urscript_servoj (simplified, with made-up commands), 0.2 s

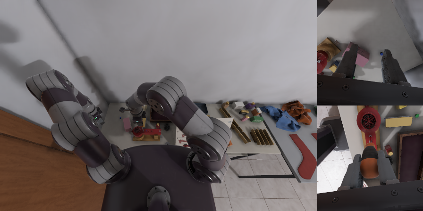R joints -50 25 30 88 -1 36 138, 324 124 1073, 1 0 -100, 100 5 1, 29. L joints 38 36 20 101 0 24 -85, 361 422 1017, -1 -1 -100, 74 68 -1, 46. Torso joints 865. Base. Head 0 56. Camera 12 3 1729, 56 0 -83, 0 -100 0
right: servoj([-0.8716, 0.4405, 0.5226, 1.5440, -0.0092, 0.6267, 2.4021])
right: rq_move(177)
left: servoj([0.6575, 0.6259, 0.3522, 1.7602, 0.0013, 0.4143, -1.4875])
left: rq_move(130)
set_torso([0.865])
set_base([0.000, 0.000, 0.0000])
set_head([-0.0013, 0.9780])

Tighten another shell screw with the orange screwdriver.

right: servoj([-0.8688, 0.4455, 0.5259, 1.5410, -0.0050, 0.6181, 2.7799])
right: rq_move(207)
left: servoj([0.6575, 0.6264, 0.3516, 1.7593, 0.0014, 0.4156, -1.4876])
